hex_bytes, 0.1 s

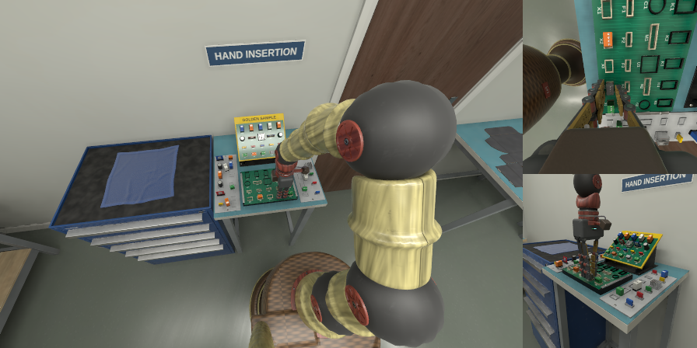R 87 766 406, 0 100 0, -14 0 99, 22. Camera 818, 0 83 55, 100 0 0

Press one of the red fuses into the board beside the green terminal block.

7C480E774800800800DCE
